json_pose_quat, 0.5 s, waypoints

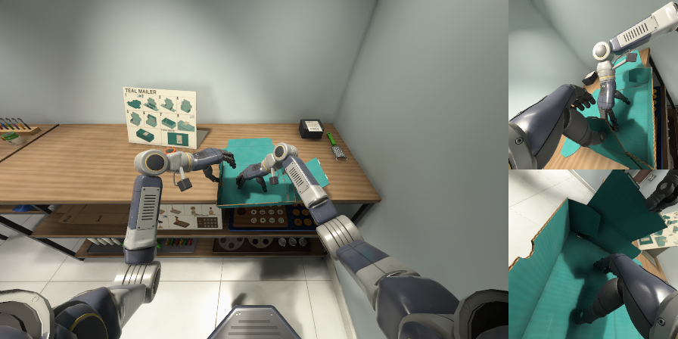R 584 11 15, 3 3 -100, 16 99 3, 96, tips 15 -12 123, 21 104 125, 4 105 125, -13 105 122, -28 103 103. L 537 107 161, 25 -32 -91, -56 72 -41, 59, tips 14 -10 125, 21 -84 125, 4 -84 125, -13 -85 122, -28 -87 109. Base. Head 0 45. Camera 112 1 596, 71 0 -70, 0 -100 0
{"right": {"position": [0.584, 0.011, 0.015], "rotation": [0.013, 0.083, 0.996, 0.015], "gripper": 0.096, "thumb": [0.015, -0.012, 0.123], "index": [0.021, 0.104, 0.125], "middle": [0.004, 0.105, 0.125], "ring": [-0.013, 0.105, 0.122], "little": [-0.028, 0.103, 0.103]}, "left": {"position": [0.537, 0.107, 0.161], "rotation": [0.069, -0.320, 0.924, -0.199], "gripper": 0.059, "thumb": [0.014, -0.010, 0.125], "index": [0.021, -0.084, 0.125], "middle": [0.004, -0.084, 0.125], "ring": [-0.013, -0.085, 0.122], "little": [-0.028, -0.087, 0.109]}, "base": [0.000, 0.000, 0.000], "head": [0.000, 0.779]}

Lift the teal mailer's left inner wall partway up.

{"right": {"position": [0.580, 0.006, -0.005], "rotation": [0.000, 0.083, 0.997, 0.000], "gripper": 0.086, "thumb": [0.018, -0.007, 0.124], "middle": [0.005, 0.093, 0.127], "ring": [-0.012, 0.105, 0.122], "little": [-0.028, 0.102, 0.104]}, "left": {"position": [0.506, 0.155, 0.182], "rotation": [0.035, -0.298, 0.946, -0.118], "gripper": 0.058, "thumb": [0.015, -0.011, 0.125], "ring": [-0.012, -0.085, 0.121], "little": [-0.028, -0.086, 0.109]}}
